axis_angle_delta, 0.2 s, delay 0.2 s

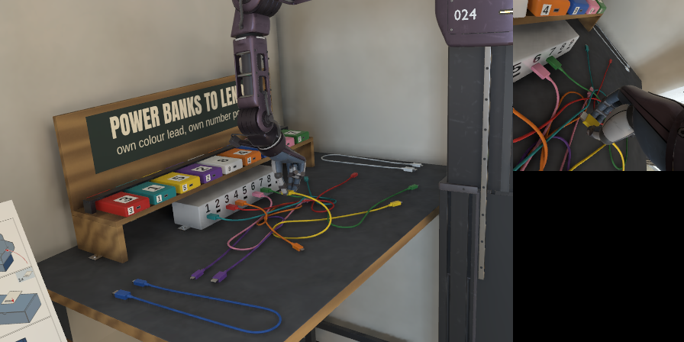R 44 -451 906, 8 10 -99, -99 10 -6, 10, tips 13 27 105, 19 50 105, 7 50 105, -9 36 47, -18 35 43. Base. Camera 1058 238 1322, -76 -58 -29, -59 81 -9

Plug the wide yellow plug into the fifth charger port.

position: 0.1 -0.8 -1.7; rotation: -0.74 0.50 0.46 8.0; gripper: 0.0; thumb: 0.2 2.2 -0.9; index: -0.1 -1.0 -0.4; middle: -0.2 -1.2 -0.6; ring: 0.0 -0.1 0.0; little: 0.0 0.0 0.0
